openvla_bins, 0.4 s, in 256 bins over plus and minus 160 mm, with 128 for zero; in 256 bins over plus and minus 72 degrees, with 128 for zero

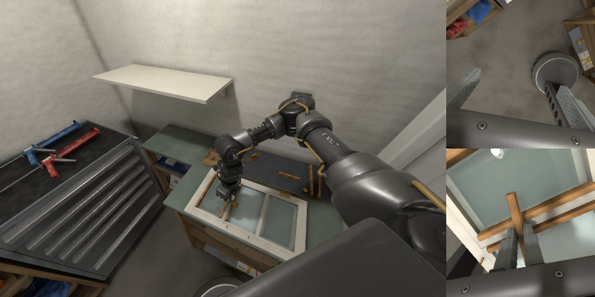R 24 219 657, 0 73 68, 61 -54 58, 11. L -592 210 246, 0 73 68, 93 -24 26, 110. Base. Head -21 43. Camera 679, 0 -73 -68

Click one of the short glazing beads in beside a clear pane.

72 140 114 128 114 115 0 128 128 128 128 128 128 255 128 128 128 128 128
